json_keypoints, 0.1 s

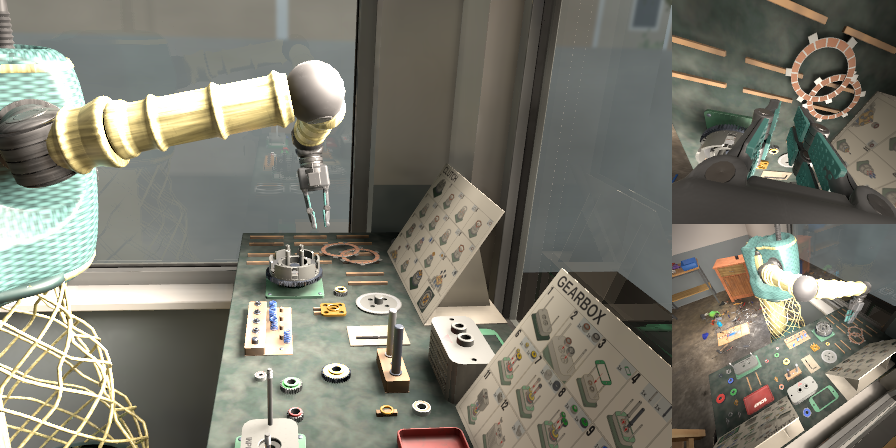R 731 -152 113, -2 -33 -94, 88 -45 14, 21. Base. Camera -70 -1436 640, 52 79 -33, 84 -54 3
{"arm": {"points": [732.5, -111.8, 226.0, 712.5, -142.8, 110.0, 748.8, -161.1, 115.9]}, "base": [0.0, 0.0, 0.000]}

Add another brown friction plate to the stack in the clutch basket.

{"arm": {"points": [748.3, -96.2, 212.8, 726.7, -125.4, 96.6, 759.9, -148.7, 103.6]}}
